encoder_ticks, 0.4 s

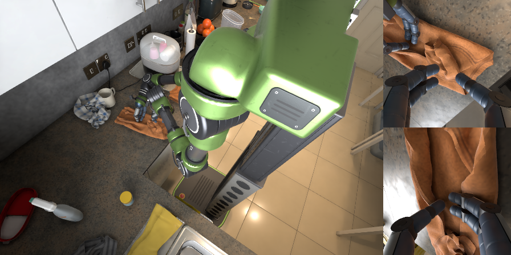R joints -11 32 30 73 -80 64, 560 49 932, -8 49 -87, 15 -85 -50, 5, tips 0 -12 145, 12 11 146, -12 11 146. L joints -29 -1 103 23 -107 63, 420 19 1003, 31 6 -95, -82 -49 -30, 25, tips 0 22 145, 12 -20 147, -12 -20 147. Torso joints 839. Base. Camera 3 482 1903, 23 -49 -84, -84 -54 9
1922,2415,2388,2875,1141,2772,5,0,-12,145,12,11,146,-12,11,146,1716,2033,3219,2308,826,2765,25,0,22,145,12,-20,147,-12,-20,147,839,0,0,2048

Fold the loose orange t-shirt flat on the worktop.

1922,2416,2385,2876,1142,2771,7,0,-12,145,12,12,147,-12,12,147,1730,2068,3075,2381,813,2738,24,0,21,145,12,-20,147,-12,-20,147,839,0,0,2048
